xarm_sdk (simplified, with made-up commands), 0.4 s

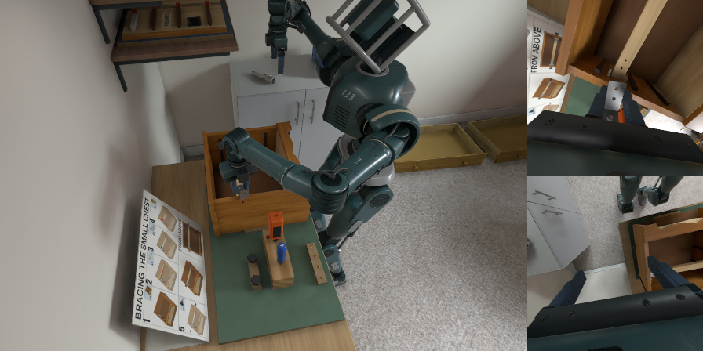R 275 -274 1217, -1 0 -100, 0 100 0, 110. L 490 179 1038, 0 0 -100, -97 -23 0, 28. Base. Camera 533 853 1850, -12 -66 -75, -98 18 0
right.set_servo_cartesian([275.5, -273.9, 1216.5, 179.9, -0.5, 180.0])
right.set_gripper_position(850)
left.set_servo_cartesian([489.7, 179.0, 1038.0, -179.7, 0.1, -76.5])
left.set_gripper_position(219)
base.move(0.0, 0.0, 0.0)

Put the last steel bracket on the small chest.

right.set_servo_cartesian([275.5, -273.8, 1216.6, 179.9, -0.5, 180.0])
left.set_servo_cartesian([488.1, 131.2, 997.7, -179.9, -0.1, -89.7])
left.set_gripper_position(203)
base.move(-0.1, 0.2, 0.0)
